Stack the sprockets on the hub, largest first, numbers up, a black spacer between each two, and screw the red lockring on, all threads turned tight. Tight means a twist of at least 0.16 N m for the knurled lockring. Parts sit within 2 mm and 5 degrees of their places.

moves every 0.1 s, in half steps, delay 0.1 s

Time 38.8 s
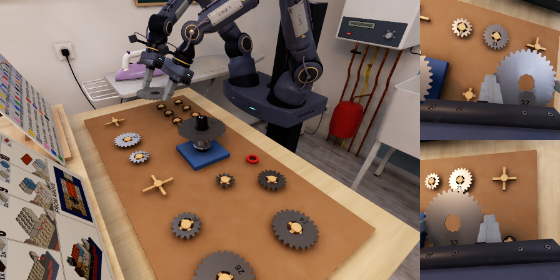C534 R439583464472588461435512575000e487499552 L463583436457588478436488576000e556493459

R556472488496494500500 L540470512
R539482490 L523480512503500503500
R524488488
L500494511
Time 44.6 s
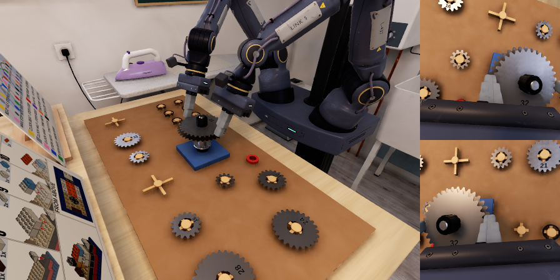C534 R481590416479591465435514574000e518499502 L505590389465592481433489573000e590492410

hold
hold
R509498495 L498496506
R504498500 L504496501
R498496506 L509492495
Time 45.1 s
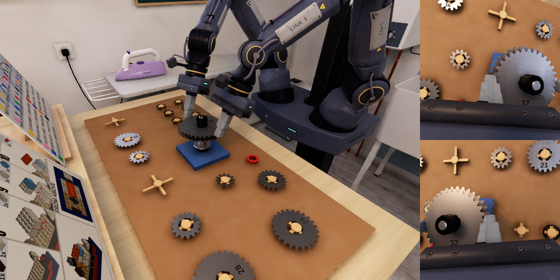C534 R481590417479591464434514574000e517500502 L505590389464592482433489574000e590492410

R494490510 L511488489
R497476512 L510474487
R506464513500500500540 L506462481500502500500
R514470525506502496540 L508470454500506500500
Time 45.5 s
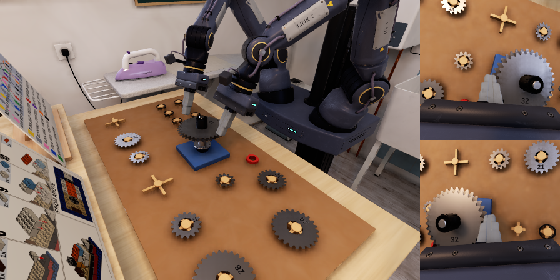C534 R480587418480591464434515574000e518499505 L507586387463591482434488574000e593491408

R521488539511502494540 L509486424499508502500
R528508548512502492540 L509496402501510503500
R530524553512504492540 L510498399501510503500
R526530547514504493537 L512498399499510502500
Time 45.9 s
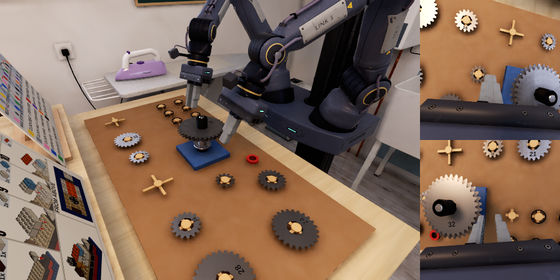C534 R485586427484594471436513576026e521496509 L509583369461591485439487578000e597492400

R521530539514504491500 L510498409500510500500
R523542544520506488500 L507498434500506500500
R530558555525508486500 L506498459499504502500
R533564558526506484500 L503498482
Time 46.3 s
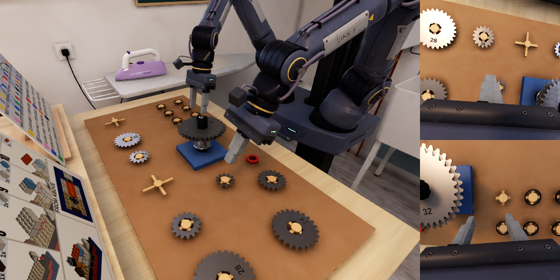C534 R490595437490598484440507580056e521496509 L510583352460591487444487582000e598497390

R532562556523506486500
R524546542517504490500
R516528526509502493500e483512493
R507514514505502498500e488510497
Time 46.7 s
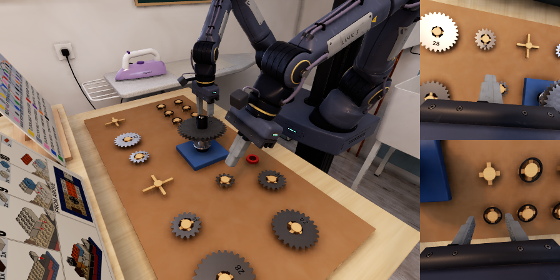C534 R495607447499600500443500582056e518499506 L511583350460591488444486582000e599497389

hold
R503498499500500500500
hold
hold
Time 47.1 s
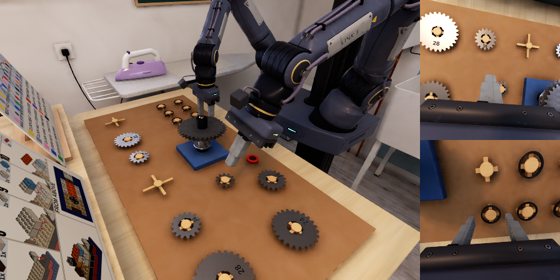C534 R496608448500600501444499583056e516500505 L511583350460591487444486582000e599497389

hold
R501498503
R499500502 L499498502
R499500502
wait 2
R501508503
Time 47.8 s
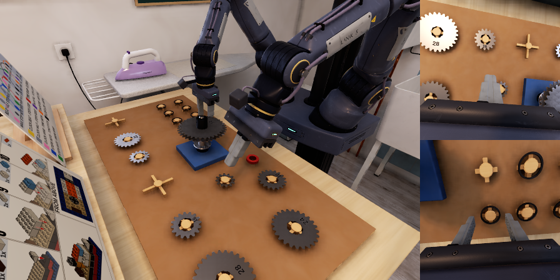C534 R495608448500600501444499583056e516500505 L510583350460591487444486582000e598497389

R501520503498500499500
R501522503 L501500503
R501520503
R501510503
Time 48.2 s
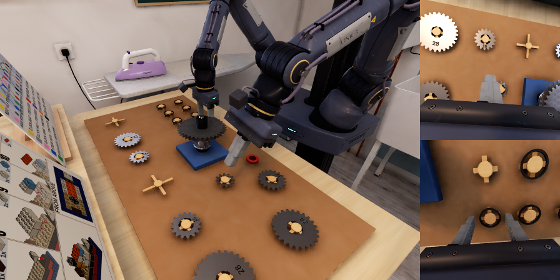C534 R495612449500600500444500583056e515501504 L510583350460591487444486582000e598497389

L502498501
hold
R502500501499500502460
R502500501499500502460
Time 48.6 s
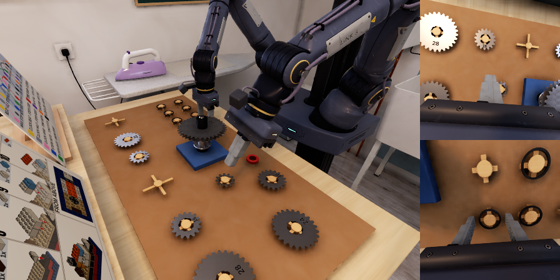C534 R495613449500600500444500583056e514502504 L510583350460591487444486582000e598497389

R502498501500500500460
hold
R502498501500500500460
R501500503500500500490
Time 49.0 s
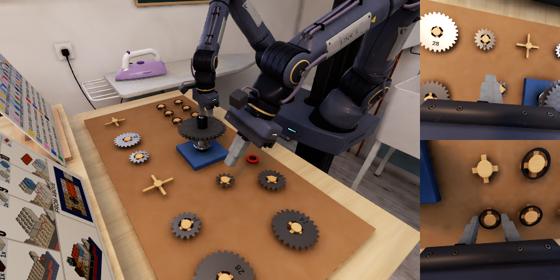C534 R495613449500600500444500583041e514502504 L510583350460591487444486582000e598497389

R501496503500500500490
R502484501500500500490
R501468496
R501452481500498500500
R500438463500496500500
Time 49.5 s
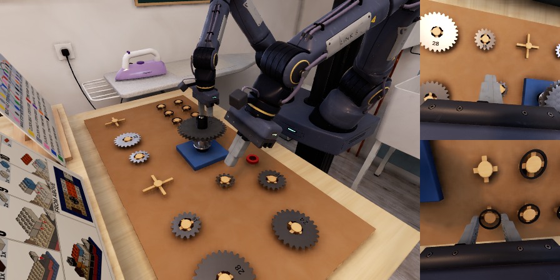C534 R495610448500600500444500583041e516501505 L510583350460591487444486582000e598497389

R498430445500494500500
R498426435500492500500
R499424428500492500500
R497424426500492500500
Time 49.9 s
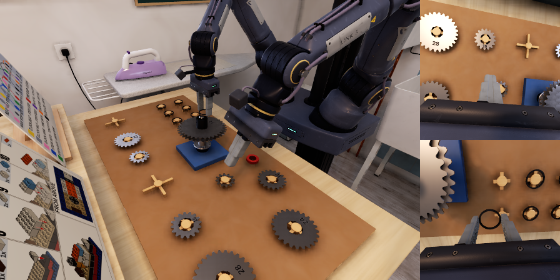C534 R495595437500600500441500580041e518499502 L510583350460591487444487582000e598497389

R498432424500492500500
R498438419500492500500
R497458415500492500500
R496478412499494502500
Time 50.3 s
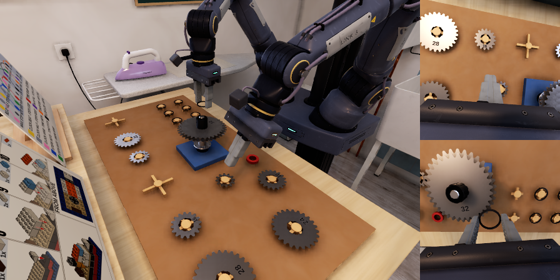C534 R494579420500600500436500577041e518502492 L510583350460591487444487582000e598497389

R497498432499496502500
R498512456
R498518478497498501500
R501520492
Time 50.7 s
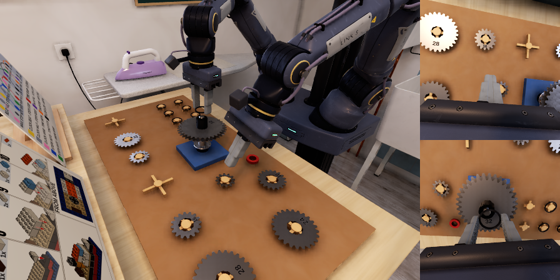C534 R494578404500600501433499574041e518508478 L510583350460591487444486582000e599497389

R502512501
R501504503
hold
hold
